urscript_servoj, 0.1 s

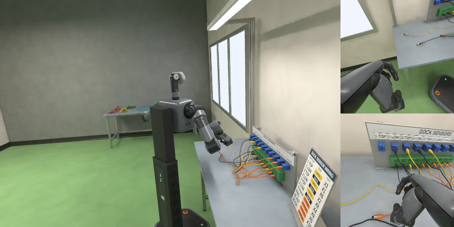R joints -14 45 -36 140 -4 -90 126, 397 -212 144, 28 38 -88, 38 -89 -26, 12, tips 17 27 107, 26 66 109, 6 44 75, -13 40 66. L joints -20 58 19 120 80 -84 -2, 381 412 195, -38 -16 -91, -89 35 31, 13, tips 18 -26 108, 26 -67 108, 6 -44 75, -13 -41 67. Torso joints 811. Base. Camera -991 -1385 849, 56 80 -22, 80 -59 -9
servoj([-0.2505, 0.7940, -0.6242, 2.4358, -0.0671, -1.5682, 2.2021]) # right
rq_move(224) # right
set_thumb([0.017, 0.027, 0.107]) # right
set_index([0.026, 0.066, 0.109]) # right
set_middle([0.006, 0.044, 0.075]) # right
set_ring([-0.013, 0.040, 0.066]) # right
servoj([-0.3506, 1.0181, 0.3263, 2.0862, 1.3965, -1.4678, -0.0368]) # left
rq_move(221) # left
set_thumb([0.018, -0.026, 0.108]) # left
set_index([0.026, -0.067, 0.108]) # left
set_middle([0.006, -0.044, 0.075]) # left
set_ring([-0.013, -0.041, 0.067]) # left
set_torso([0.811])
set_base([0.000, 0.000, 0.0000])

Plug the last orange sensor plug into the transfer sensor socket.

servoj([-0.2231, 0.8069, -0.7488, 2.3087, -0.1538, -1.3939, 2.1971]) # right
servoj([-0.3513, 1.0174, 0.3250, 2.0871, 1.3952, -1.4666, -0.0363]) # left
rq_move(220) # left
set_thumb([0.017, -0.026, 0.107]) # left
set_index([0.026, -0.067, 0.109]) # left
set_middle([0.006, -0.043, 0.074]) # left
set_ring([-0.013, -0.040, 0.066]) # left
set_base([0.000, 0.000, -0.0002])
